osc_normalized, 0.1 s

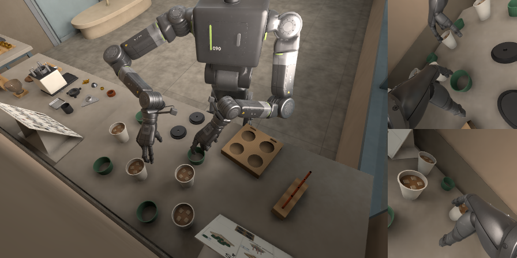R 489 -220 117, 4 3 -100, 100 -1 4, 96, tips 15 -9 124, 24 103 125, 6 103 125, -10 40 66, -22 39 59. L 399 -22 91, 1 0 -100, -69 72 0, 96, tips 15 9 124, 24 -103 125, 6 -103 125, -10 -41 66, -21 -39 60. Base. Camera 880 139 847, -58 -24 -78, -29 95 -9

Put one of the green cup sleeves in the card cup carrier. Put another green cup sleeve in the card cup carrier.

[0.048, -0.142, -0.003, -0.003, 0.004, 0.004, -1.00, 0.000, 0.000, 0.000, 0.000, 0.000, 0.000, 0.000, 0.000, 0.000, 0.000, 0.000, 0.000, 0.000, 0.000, 0.000, 0.037, -0.054, -0.029, -0.002, 0.004, 0.010, -1.00, 0.000, 0.000, 0.000, 0.000, 0.000, 0.000, 0.000, 0.000, 0.000, 0.000, 0.000, 0.000, 0.000, 0.000, 0.000, 0.000, 0.000, 0.000]
